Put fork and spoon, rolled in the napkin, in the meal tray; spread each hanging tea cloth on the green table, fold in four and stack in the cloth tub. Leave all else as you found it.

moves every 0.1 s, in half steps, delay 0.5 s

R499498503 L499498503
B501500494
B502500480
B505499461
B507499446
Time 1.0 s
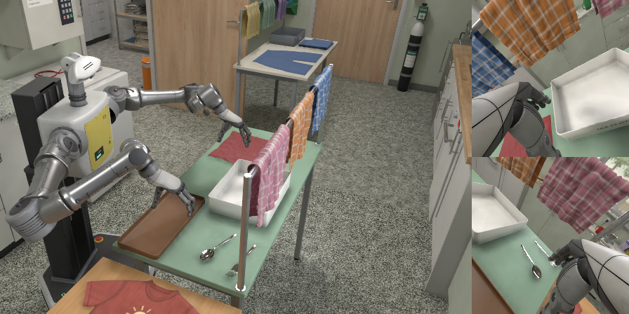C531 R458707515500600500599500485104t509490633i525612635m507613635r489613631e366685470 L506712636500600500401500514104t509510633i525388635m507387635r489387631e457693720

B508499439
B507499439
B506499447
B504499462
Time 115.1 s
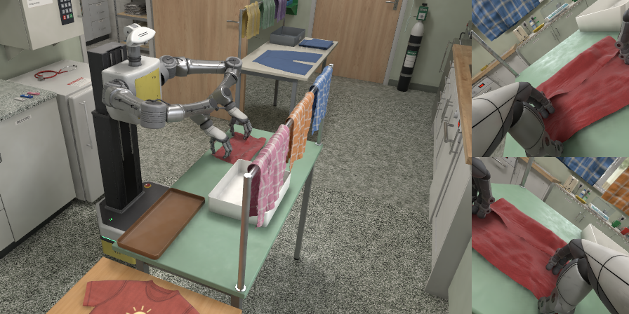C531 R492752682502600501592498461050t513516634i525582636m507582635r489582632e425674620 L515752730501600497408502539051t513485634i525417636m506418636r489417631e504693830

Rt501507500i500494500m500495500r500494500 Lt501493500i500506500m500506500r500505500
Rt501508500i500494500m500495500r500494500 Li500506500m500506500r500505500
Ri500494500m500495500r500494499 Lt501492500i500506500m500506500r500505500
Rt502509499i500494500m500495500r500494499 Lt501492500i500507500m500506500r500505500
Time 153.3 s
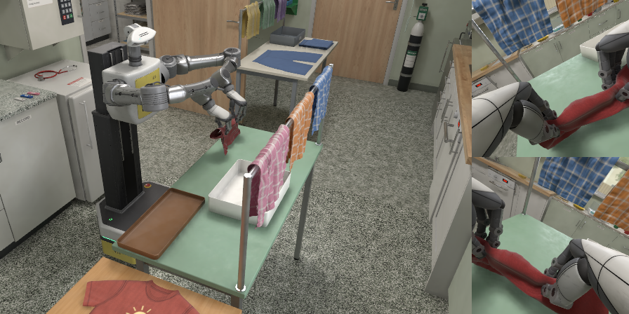C531 R497728695510598515591496460000t516536633i525550634m504551636r488557630e426658625 L511728728496598483408503539000t516462636i526445636m509445636r489447632e502680836

Rt503528488 Lt505463483
R497496499t503528488 L498496501t505463483
R497494499t503528488 L498492501t505463483
R498488501t503528489 L498488501t505463483e499490498
R498482501t503528489 L498484501t505463483e499486496
R498482501t503528488 L497482499t505463483e500488494
R497486499t503528488 L497484499t505463483e500494494
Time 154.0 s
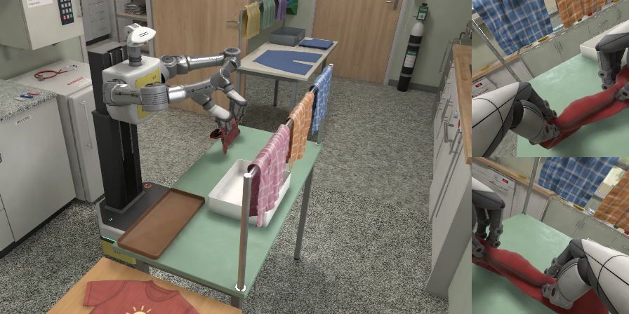C531 R497728695510598515592497460000t516536633i525550634m504551636r488557630e426658625 L511728728496598483408503539000t516462636i526445636m509445636r489447632e502680836

R497490499t503528488 L498490501t505463483e499494498
Rt503528489 Lt505463483
Rt503528489 L498496501t505463483
Rt503528488 Lt505463483
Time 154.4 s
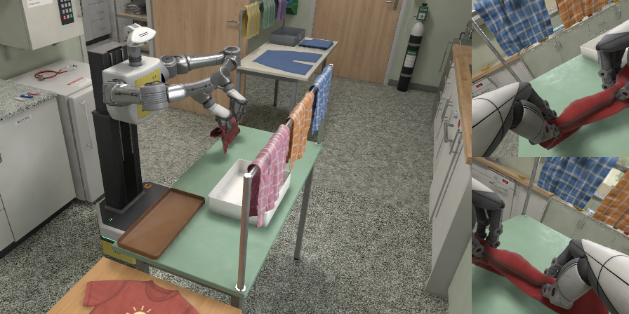C531 R497725695510598515591496460000t516536633i525550634m504551636r488557630e425657625 L511726728496598483408503539000t516462636i526445636m509445636r489447632e502678836

Rt503528488 Lt505463483
Rt503528488 Lt505463483
Rt503528488 Lt505463483
Rt503528489 Lt505463483 B500498500
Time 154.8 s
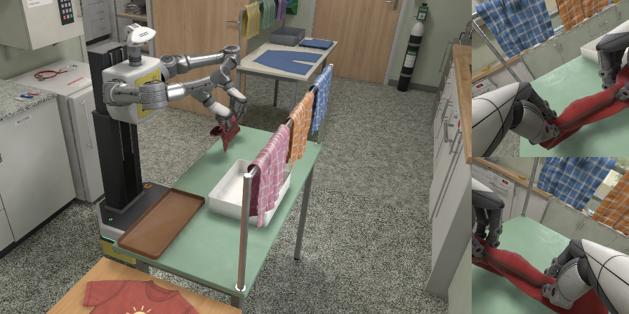C531 R497724695510598515591496460000t516536633i525550634m504551636r488557630e425656625 L511725728496598483408503539000t516462636i526445636m509445636r489447632e501677836

Rt503528489 Lt505463483 B500496500
Rt503528488 Lt505463483 B500495500
Rt503528488 Lt505463483 B499494500
Rt503528488 Lt505463483 B499493500
Rt503528488 Lt505463483 B499492500
Rt503528489 Lt505463483 B500491500
Rt503528489 L497498499t505463483 B500490500
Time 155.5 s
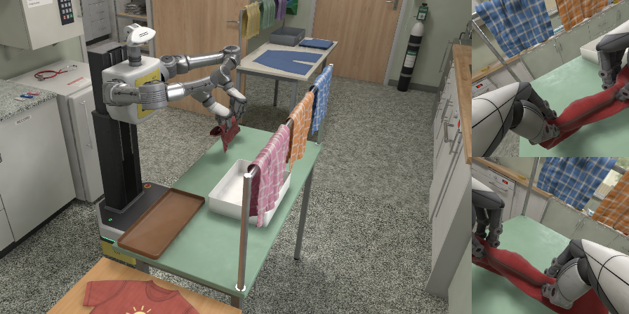C531 R497725694510598515591496460000t516536633i525550634m504551636r488557630e424656624 L511725727496598483408503539000t516462636i526445636m509445636r489447632e501677835

Rt503528488 Lt505463483 B500489500
Rt503528488 Lt505463483 B499489500
Rt503528488 Lt505463483 B499489500
Rt503528488 Lt505463483 B499489500
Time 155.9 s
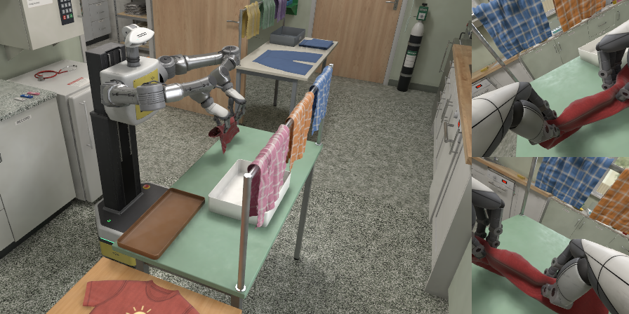C531 R495724691510598515591496460000t516536633i525550634m504551636r488557630e423656621 L509724724496598483408503539000t516462636i526445636m509445636r489447632e499677832

Rt503528489 Lt505463483 B499489500
Rt503528489 Lt505463483 B499490500
Rt503528488 Lt505463483 B500491500
Rt503528488 Lt505463483 B500491500
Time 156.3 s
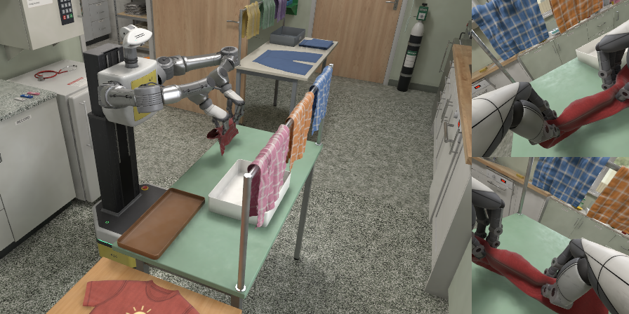C531 R493725687510598515591497460000t516536633i525550634m504551636r488557630e421656617 L507725720496598483408503539000t516462636i526445636m509445636r489447632e497677828

Rt503528488 Lt505463483 B500492500
Rt503528488 Lt505463483 B499493500
Rt503528489 Lt505463483 B499495499
Rt503528489 Lt505463483 B500496500
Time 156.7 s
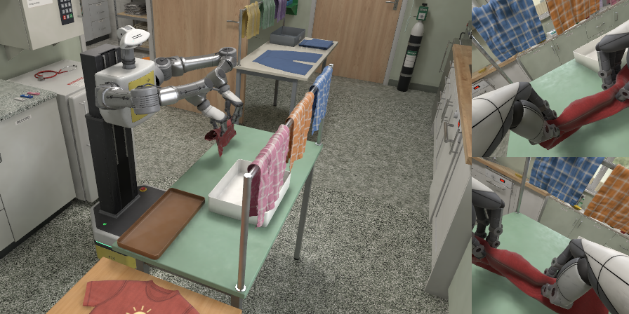C531 R491724683510598515591496460000t516536633i525550634m504551636r488557630e419656613 L505724716496598483408503539000t516462636i526445636m509445636r489447632e496677824

Rt503528488 Lt505463483 B500497500
Rt503528488 Lt505463483
Rt503528488 Lt505463483
Rt503528488 Lt505463483 B500499500
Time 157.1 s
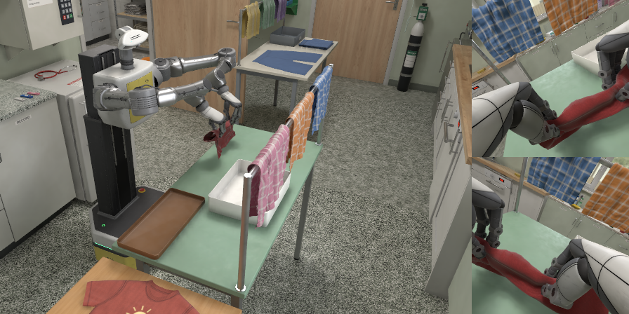C531 R490725681510598515591497460000t516536633i525550634m504551636r488557630e417656611 L504725713496598483408503539000t516462636i526445636m509445636r489447632e494677822

Rt503528489 Lt505463483 B500497500
Rt503528489 Lt505463483 B500495500
Rt503528488 Lt505463483 B500494500
Rt503528488 Lt505463483 B500493500
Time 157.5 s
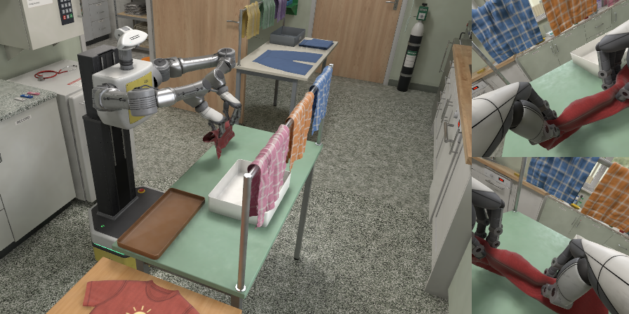C531 R490725680510598515591497460000t516536633i525550634m504551636r488557630e417656610 L504725713496598483408503539000t516462636i526445636m509445636r489447632e494677821

Rt503528488 Lt505463483 B499491500
Rt503528488 Lt505463483 B499490500
Rt503528489 Lt505463483 B499490500
Rt503528489 Lt505463483 B500490500
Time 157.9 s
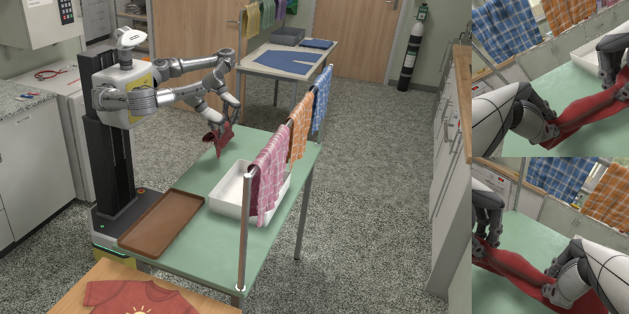C531 R489725679510598515591496460000t516536633i525550634m504551636r488557630e416656608 L503725711496598483408503539000t516462636i526445636m509445636r489447632e493677819

R498498501t503528488 Lt505463483 B499489500
Rt503528488 Lt505463483 B499489500
Rt503528488 Lt505463483 B499489500
Rt503528488 Lt505463483 B500489500
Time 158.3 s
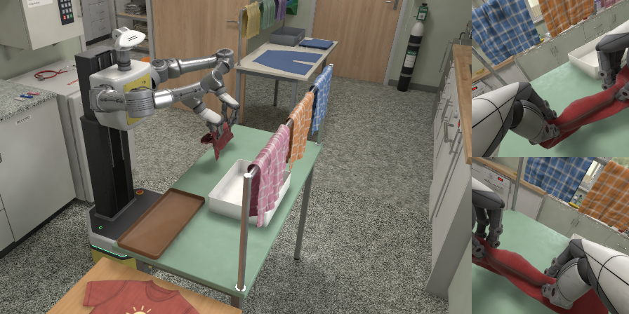C531 R487724675510598515591496460000t516536633i525550634m504551636r488557630e415656605 L501724708496598483408503539000t516462636i526445636m509445636r489447632e491677816

Rt503528489 Lt505463483 B500490500
Rt503528489 Lt505463483 B500490500
Rt503528488 Lt505463483 B499491499
Rt503528488 Lt505463483 B499492500
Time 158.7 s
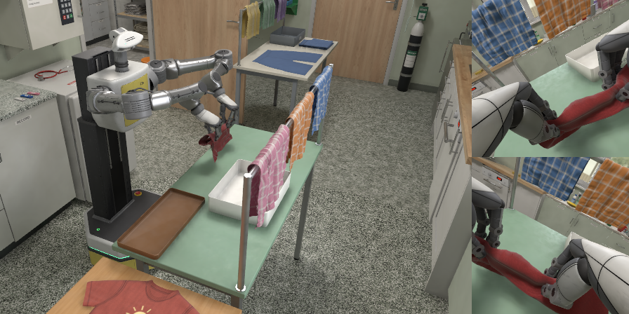C531 R485724671510598515591496460000t516536633i525550634m504551636r488557630e413656601 L499724704496598483408503539000t516462636i526445636m509445636r489447632e489677812

Rt503528488 Lt505463483 B499494500
Rt503528488 Lt505463483 B500495500
Rt503528489 Lt505463483 B500496500
Rt503528489 Lt505463483 B500497500
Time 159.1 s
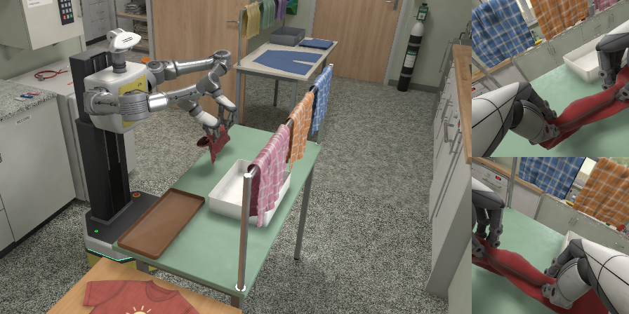C531 R484725667510598515591497460000t516536633i525550634m504551636r488557630e411656597 L498725700496598483408503539000t516462636i526445636m509445636r489447632e488677808

Rt503528488 Lt505463483
Rt503528488 Lt505463483
Rt503528488 Lt505463483 B500498500
Rt503528488 Lt505463483 B500496500
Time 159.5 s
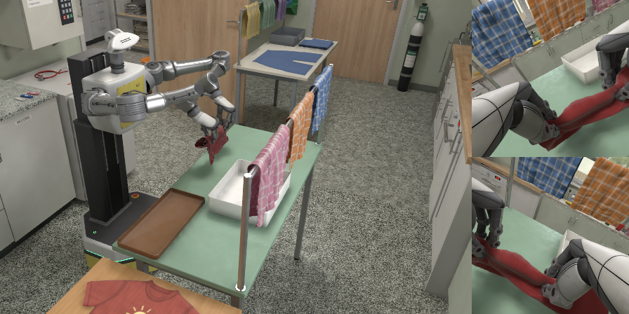C531 R482724665510598515591496460000t516536633i525550634m504551636r488557630e410656595 L496724698496598483408503539000t516462636i526445636m509445636r489447632e487677806

Rt503528489 Lt505463483 B500495500
Rt503528489 Lt505463483 B500494500
Rt503528488 Lt505463483 B499493500
Rt503528488 Lt505463483 B499492500
